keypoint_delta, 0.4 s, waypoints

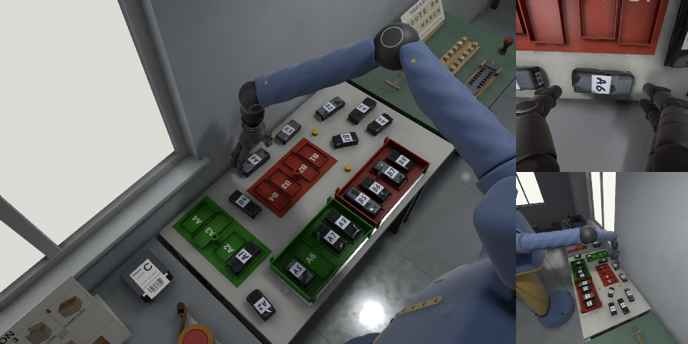R -94 1327 927, -6 100 6, -71 0 -70, 139, tips 0 -82 177, 15 80 178, -15 79 178. Base. Camera 1402, -5 84 54, 100 6 0

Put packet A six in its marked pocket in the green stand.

R500529498503501497501501499t500499500i500500500m500500500 B500500500
